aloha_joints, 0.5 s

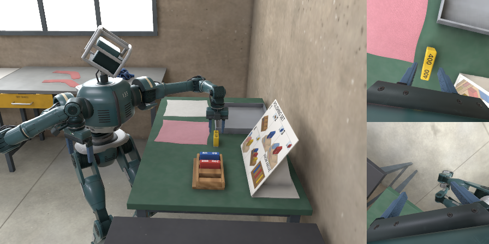R joints 89 63 -61 123 -74 115 -46, 347 -268 156, 0 -1 -100, -95 -31 0, 110. L joints 89 81 -78 105 -87 100 163, 396 428 76, 0 0 -100, 67 74 0, 52. Torso joints 313. Base. Camera 1506 -613 830, -73 54 -42, 60 80 -1
[1.551, 1.408, -1.370, 1.830, -1.524, 1.751, 2.837, 0.47, 1.559, 1.103, -1.058, 2.140, -1.295, 2.004, -0.796, 1.00, 0.313, 0.000, 0.000, 0.000]

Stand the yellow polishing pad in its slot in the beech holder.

[1.489, 1.409, -1.400, 1.835, -1.557, 1.666, 2.836, 0.11, 1.559, 1.104, -1.058, 2.140, -1.295, 2.004, -0.796, 1.00, 0.313, 0.000, 0.000, 0.000]
